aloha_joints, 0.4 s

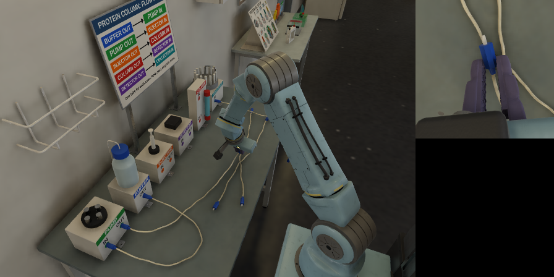R joints 25 37 -12 113 -38 29 86, 430 -332 52, -8 -35 -93, -98 20 1, 12. Torso joints 527. Base. Camera 192 491 821, 31 -70 -64, -92 -39 -2
[0.444, 0.646, -0.210, 1.980, -0.657, 0.512, 1.509, 0.17, 0.527, 0.000, 0.000, 0.000]

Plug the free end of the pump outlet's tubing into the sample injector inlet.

[0.429, 0.558, -0.121, 2.026, -0.740, 0.454, 1.291, 0.00, 0.527, 0.000, 0.000, 0.000]
